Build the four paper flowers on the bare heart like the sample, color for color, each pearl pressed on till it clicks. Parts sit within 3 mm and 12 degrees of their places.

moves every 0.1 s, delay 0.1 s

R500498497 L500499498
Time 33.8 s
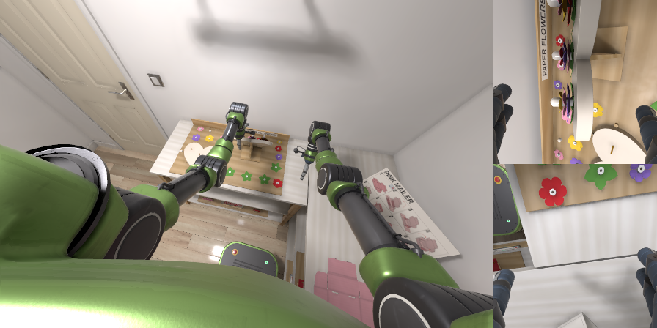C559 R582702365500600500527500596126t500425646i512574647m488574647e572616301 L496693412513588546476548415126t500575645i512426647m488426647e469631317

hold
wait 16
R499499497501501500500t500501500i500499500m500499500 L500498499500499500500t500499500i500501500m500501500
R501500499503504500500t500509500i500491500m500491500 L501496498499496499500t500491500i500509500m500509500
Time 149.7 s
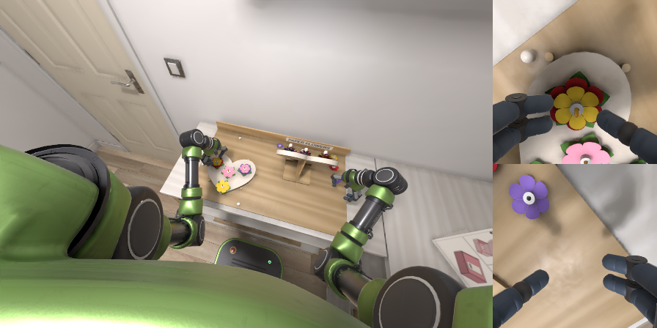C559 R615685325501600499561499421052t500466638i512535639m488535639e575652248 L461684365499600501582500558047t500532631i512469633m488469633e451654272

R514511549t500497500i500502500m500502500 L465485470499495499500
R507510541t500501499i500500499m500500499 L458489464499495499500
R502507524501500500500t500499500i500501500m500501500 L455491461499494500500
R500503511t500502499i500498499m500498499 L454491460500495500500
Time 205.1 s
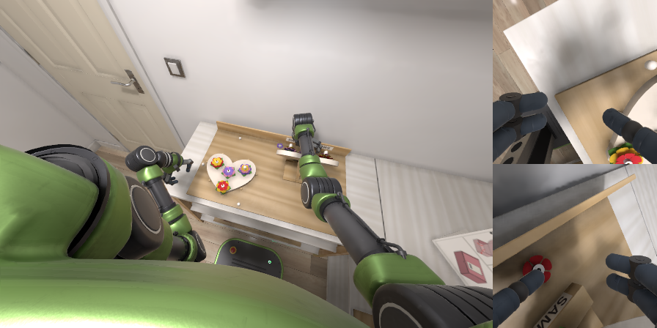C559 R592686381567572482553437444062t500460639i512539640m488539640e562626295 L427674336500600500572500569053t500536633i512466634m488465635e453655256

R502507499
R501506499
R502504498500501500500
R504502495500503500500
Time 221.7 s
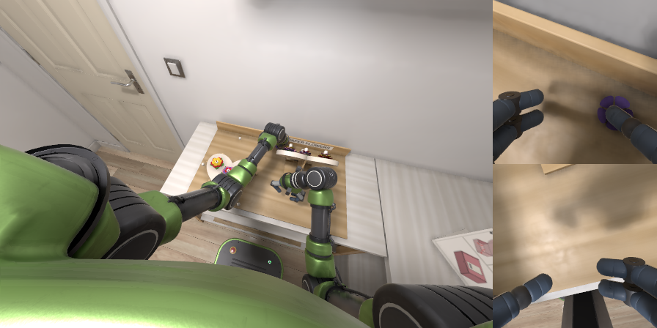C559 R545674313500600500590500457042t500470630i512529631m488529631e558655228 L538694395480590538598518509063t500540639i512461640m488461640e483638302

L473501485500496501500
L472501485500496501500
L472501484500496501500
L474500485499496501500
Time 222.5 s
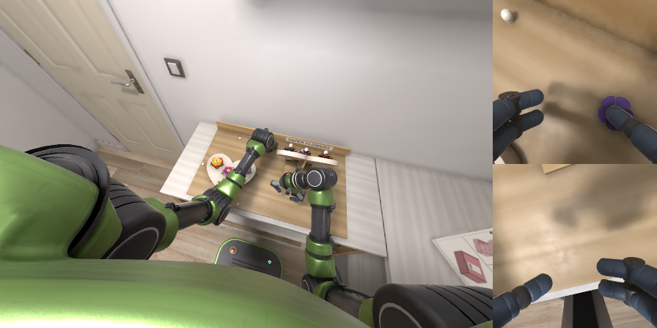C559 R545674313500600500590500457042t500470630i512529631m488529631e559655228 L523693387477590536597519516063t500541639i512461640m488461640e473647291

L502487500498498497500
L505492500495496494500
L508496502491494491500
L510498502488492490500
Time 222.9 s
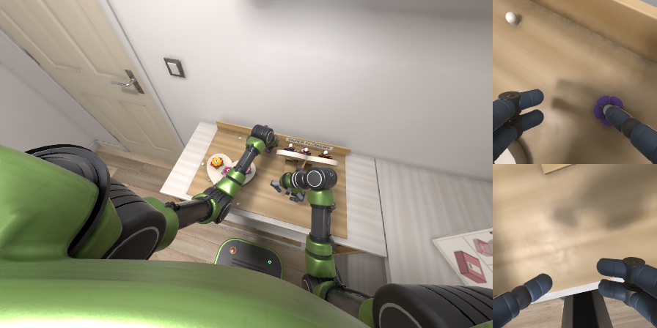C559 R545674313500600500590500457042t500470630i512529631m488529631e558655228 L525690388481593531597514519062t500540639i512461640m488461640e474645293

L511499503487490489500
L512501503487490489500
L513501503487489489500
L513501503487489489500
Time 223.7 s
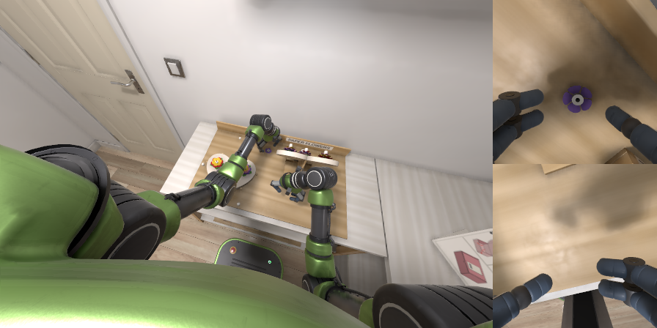C559 R545674313500600500590500457042t500470630i512529631m488529631e558655228 L533691389499600501592501539062t500540639i512461640m488461640e477638305

hold
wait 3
L500500499t500495493i500509490m500508490
L500501499500499500500i500510490m500510490
L500502499500498499500t500496493i500504493m500504493
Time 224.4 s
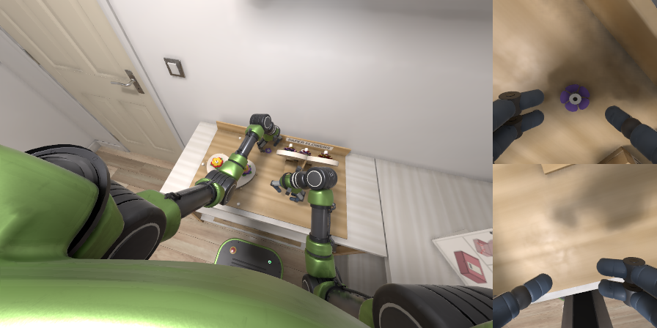C559 R545674313500600500590500457042t500470630i512529631m488529631e558655228 L533691389500600500592501540058t500538637i512463638m488463638e477638306

L500502499500497499500t500496496i500502498m500503498
Lt500497499m500501500
L500501499501498500500t500497500i500504499m500504499
L500502499501498500500t500498499i500501500m500501500
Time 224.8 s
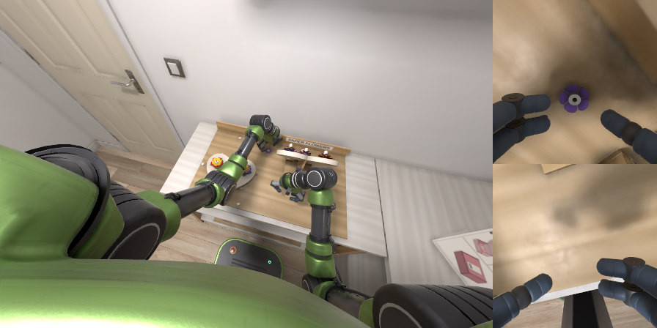C559 R545674313500600500590500457042t500470630i512529631m488529631e558655228 L533692389500600499591500542046t500533630i512470631m488470631e477638305

L500504498500498500500i500502499m500502499
L499512498500498500500t500493496i500505498m500504498
L499520499t500499500i500499500m500499500
L499521499i500498501m500498501
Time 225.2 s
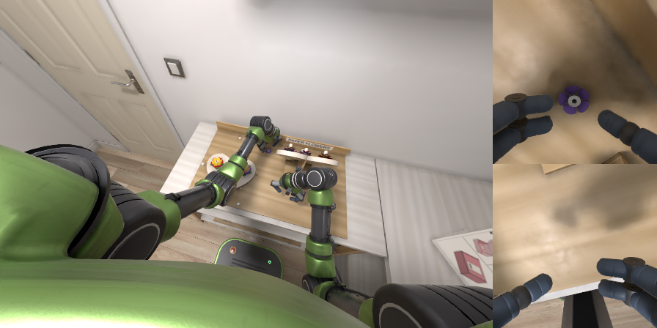C559 R545674313500600500590500457042t500470630i512529631m488529631e558655228 L534694389500600500589500545037t500528628i512474629m488474629e477639305

L500515499
L500508499
hold
Lt500501500
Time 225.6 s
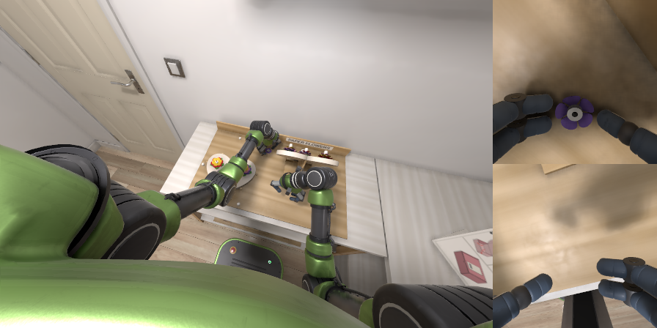C559 R545674313500600500590500457042t500470630i512529631m488529631e558655228 L534700389500600500589500545041t500529629i512471631m488471631e477639305

hold
hold
Lt500492500i500509500m500508500
L500499499t500489501i500512500m500512500
Lt500488500i500512500m500512500
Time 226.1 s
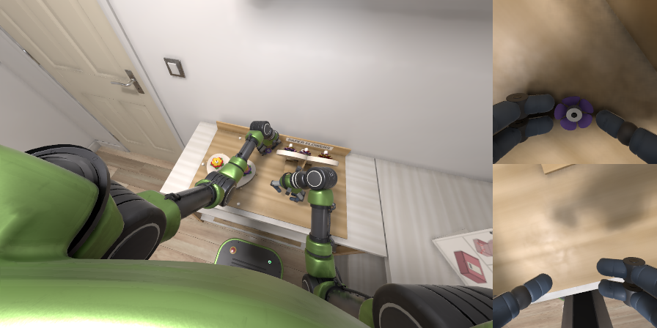C559 R545674313500600500590500457042t500470630i512529631m488529631e558655228 L534700389501600500589499545035t500526629i512475631m488475631e477639305

Lt500496500i500501500m500502500
Lt500498499i500502499m500502499
L499501499t500498499i500503499m500502499
L499499499
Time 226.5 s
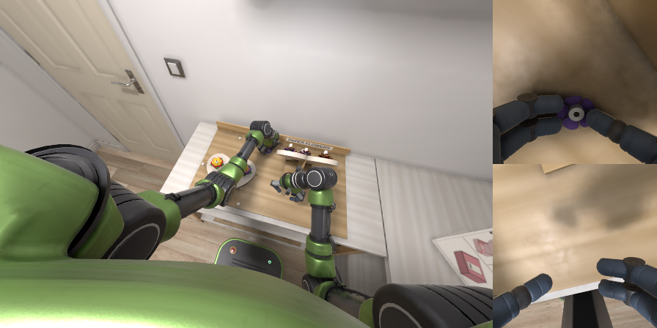C559 R545674313500600500590500457042t500470630i512529631m488529631e559655228 L534699389500600500589500545021t500519629i512481630m488481630e477639305

L499497499
L499494499
L500490499
L497484495
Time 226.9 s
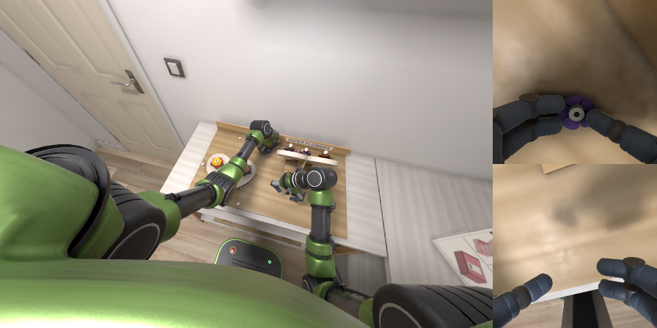C559 R545674313500600500590500457042t500470630i512529631m488529631e558655228 L533698389500600500589500545020t500519629i512482631m488482630e477639304

L491478489500501501500
L481475479500502501500
L472473468500503501500
L464475459499503500500
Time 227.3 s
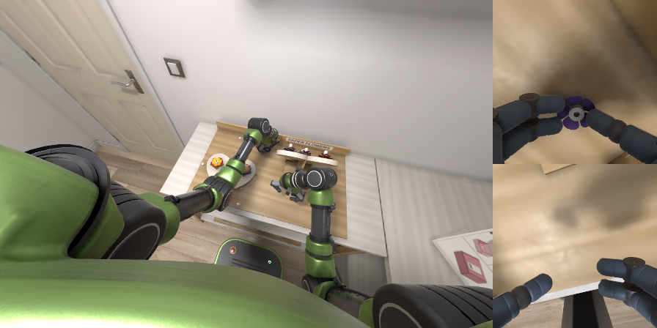C559 R545674313500600500590500457042t500470630i512529631m488529631e558655228 L530691384500600500590500544020t500519629i512482631m488482630e475641301

L460476455499503500500
L459479453499503501500
L459481453499503501500
L458484452499504501500
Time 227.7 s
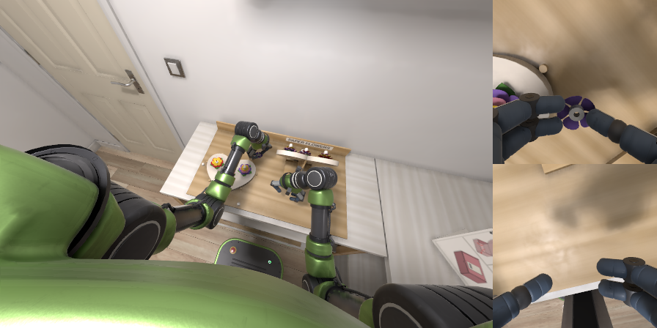C559 R545674313500600500590500457042t500470630i512529631m488529631e559655228 L514682367499600500592500540020t500519629i512482631m488482630e465651284

L457488452
L456492452499504500500
L456495452499503500500
L455498452500504500500
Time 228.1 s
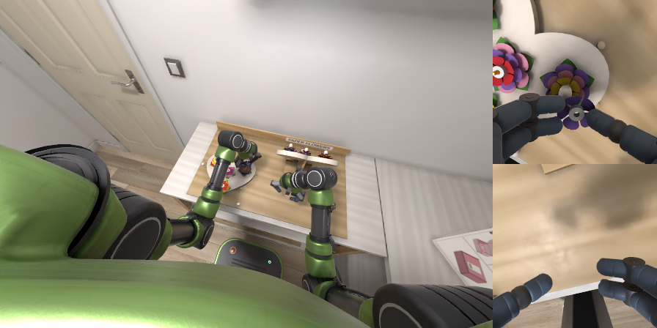C559 R545674314500600500590500457042t500470630i512529631m488529631e559655228 L499679350500600500593500536020t500519629i512482631m488482630e456655268

L455500452500503500500
L455502452500503500500
L456504453499503500500
L460507457499503500500
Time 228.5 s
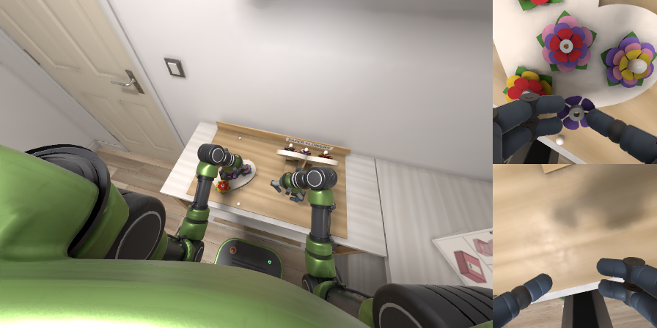C559 R545674314500600500590500457042t500470630i512529631m488529631e559655228 L485679336500600500595500533020t500519629i512482631m488482630e452655254

L467510465
L477510475500502501500
L488507487
hold
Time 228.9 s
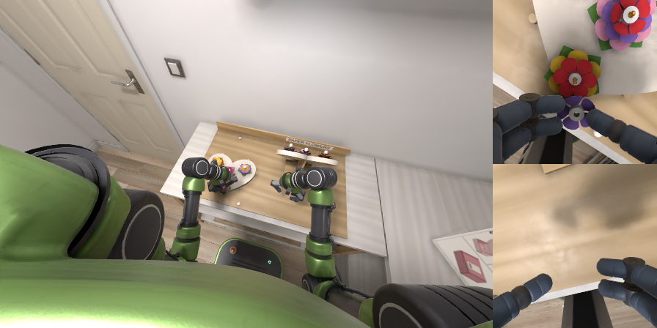C559 R545674314500600500590500457042t500470630i512529631m488529631e559655229 L475682324500600500595500530020t500519629i512482631m488482630e451653238

hold
hold
hold
L497502512
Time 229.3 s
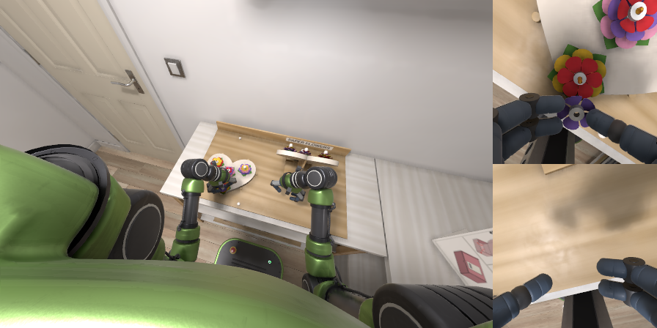C559 R545674314500600500590500457042t500470630i512529631m488529631e559655228 L474683324500600500596500530020t500519629i512482631m488482630e451653237

L494504522
L494506521
L497507511
L499507502
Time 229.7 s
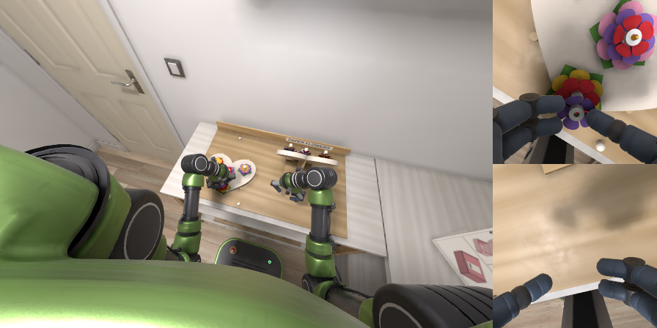C559 R545674314500600500590500457042t500470630i512529631m488529631e559655228 L472684330500600500596500530020t500519629i512482631m488482630e452654242

L500506499
L500509499
L500511499
L500509499
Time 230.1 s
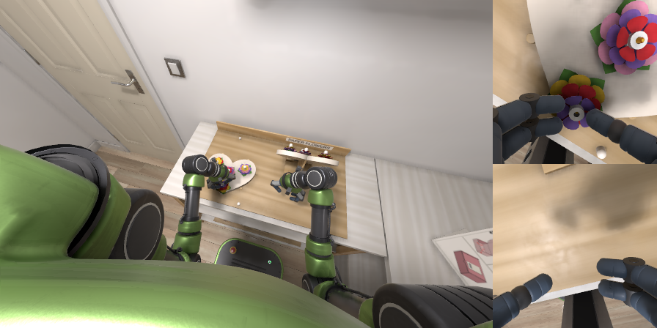C559 R545674314500600500590500457042t500470630i512529631m488529631e559655228 L472687331500600500596500530020t500519629i512482631m488482630e452654242

hold
hold
hold
hold
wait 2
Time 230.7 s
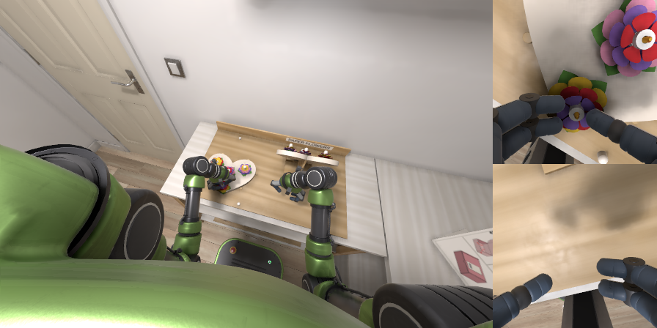C559 R545674314500600500590500457042t500470630i512529631m488529631e559655228 L472689330500600500596500530020t500519629i512482631m488482630e452654241

hold
L501499499
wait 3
L501499500i500502499
Lt500503502i500497502m500497502
L501497500t500512507i500487507m500490506
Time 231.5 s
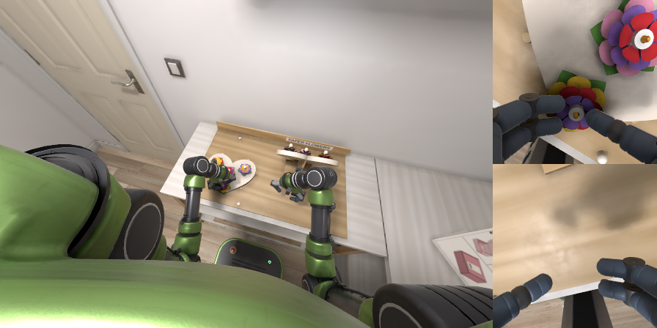C559 R545674314500600500590500457042t500470630i512529631m488529631e559655228 L473689330500600500596500530020t500519629i512482631m488481631e452654241

L501494500t500519509i500484506m500484507
L501485499t500517507i500483506m500483507
L502477501
L511473510500501500500i500494502
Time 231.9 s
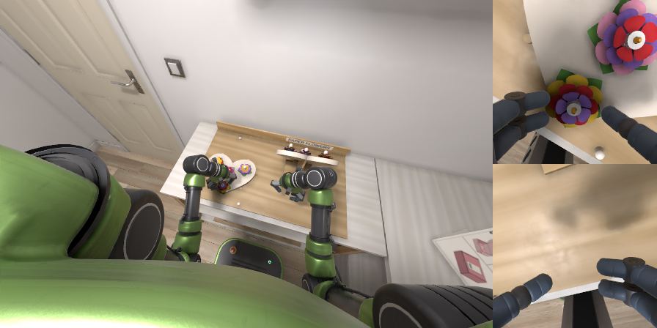C559 R545674314500600500590500457042t500470630i512529631m488529631e559655228 L473685331500600500596500530058t500538639i512463639m488463640e452654243

L522476522501503501500
L535482533501504502500t500501500
L543489540502505502500
L548494543502506502500
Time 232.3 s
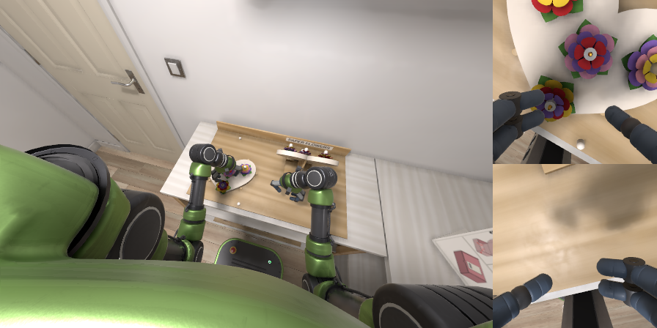C559 R545674314500600500590500457042t500470630i512529631m488529631e559655228 L481678339498600501596502526061t500540639i512462640m488462640e452655253

L550497544502507502500
L550500543502506502500
L550502543503506502500
L550503543503506502500
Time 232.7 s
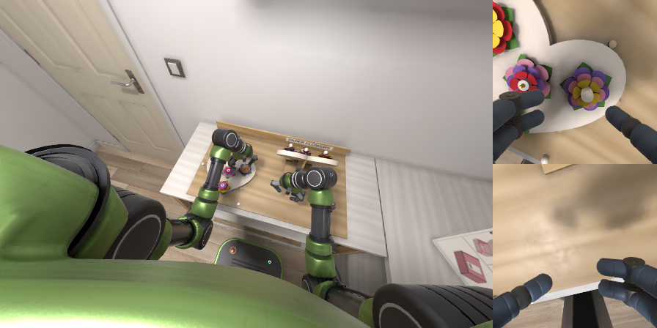C559 R545674314500600500590500457042t500470630i512529631m488529631e559655228 L501678357495600503598505518062t500540639i512461640m488462640e459653276

L550504543503506502500
L549504543503506502500
L549505543503506502500
L550505543503506502500
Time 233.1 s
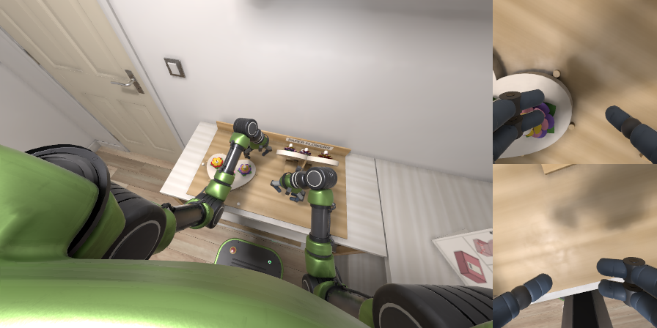C559 R545674313500600500590500457042t500470630i512529631m488529631e559655228 L516680370492599506599507512062t500540639i512461640m488462640e467649288

L551506541504506502500
L554506536505507503500
L557507530505507504500
L561507520506508505500
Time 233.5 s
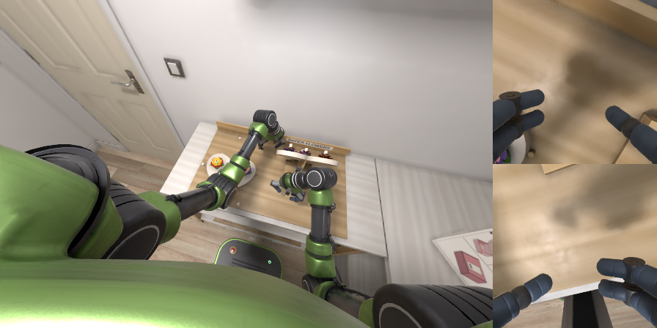C559 R545674313500600500590500457042t500470630i512529631m488529631e558655228 L535682385489599511599511504062t500540639i512461640m488462640e478639303

L561509512507508505500
L554511503507507505500
L542513499506505504500
L524510498504503502500
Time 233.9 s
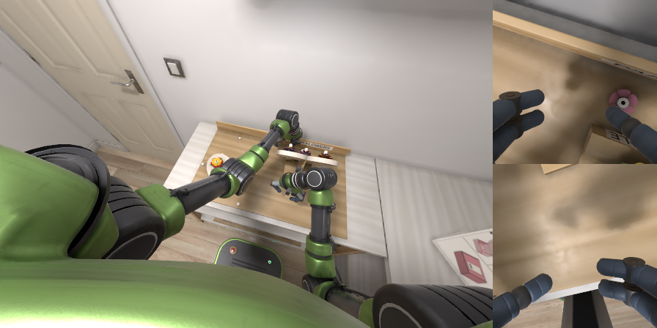C559 R545674313500600500590500457042t500470630i512529631m488529631e558655228 L555685389483597519598518497062t500540639i512461640m488462640e493627311

hold
L501501499
hold
hold
